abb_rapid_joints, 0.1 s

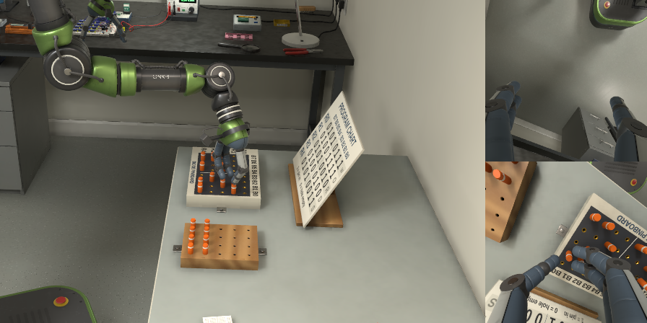R joints 11 7 79 -38 -73 -106, 516 -367 89, 0 0 -100, -21 98 0, 17, tips 0 -18 145, 12 18 147, -12 14 146. L joints 41 33 51 -27 -113 -45, 442 594 138, 0 0 -100, -100 0 0, 126, tips 0 75 145, 12 -74 147, -12 -74 147. Torso joints 845. Base. Camera -85 -1660 895, 39 79 -47, 91 -41 5
T_ROB_R: MoveAbsJ [10.7,7.4,79.4,-38.2,-73.0,-105.6], vmax, fine, tool0;
T_ROB_R: g_MoveTo 16.8;
T_ROB_R: Set_thumb [0.0,-17.8,145.1];
T_ROB_R: Set_index [11.5,17.7,146.5];
T_ROB_R: Set_middle [-11.5,14.5,145.7];
T_ROB_L: MoveAbsJ [40.9,32.6,50.6,-27.1,-113.0,-44.9], vmax, fine, tool0;
T_ROB_L: g_MoveTo 126.1;
T_ROB_L: Set_thumb [0.0,75.2,145.4];
T_ROB_L: Set_index [11.5,-74.1,146.5];
T_ROB_L: Set_middle [-11.5,-74.1,146.5];
Set_torso [845.0];
Set_base [0.0,0.0,0.0];

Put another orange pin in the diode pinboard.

T_ROB_R: MoveAbsJ [19.3,2.3,85.7,-36.1,-69.0,-113.6], vmax, fine, tool0;
T_ROB_R: g_MoveTo 18.6;
T_ROB_R: Set_thumb [0.0,-17.5,145.4];
T_ROB_R: Set_index [11.5,17.4,146.3];
T_ROB_R: Set_middle [-11.5,17.1,145.9];
T_ROB_L: MoveAbsJ [40.8,32.7,50.3,-27.1,-112.9,-44.8], vmax, fine, tool0;
Set_base [-0.1,-0.1,0.0];
